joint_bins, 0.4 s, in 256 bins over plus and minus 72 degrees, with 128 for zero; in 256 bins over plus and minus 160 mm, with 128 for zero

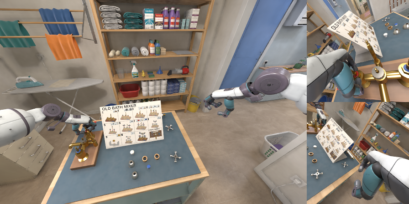R joints 92 97 -80 128 90 -55 5, 475 -422 333, 0 2 -100, 90 44 1, 18, tips 24 31 133, 26 85 135, 9 55 92. L joints 86 63 -97 88 118 -48 -59, 666 358 106, 0 0 -100, -38 92 0, 15, tips 24 -31 134, 26 -78 135, 9 -55 93. Torso joints 562. Base. Camera 121 -16 708, 79 -15 -59, -18 -98 0

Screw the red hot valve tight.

128 128 128 128 128 128 128 39 128 128 128 128 128 128 128 128 128 127 109 133 102 135 74 58 0 128 124 127 129 132 126 128 128 127 128 128 128 128
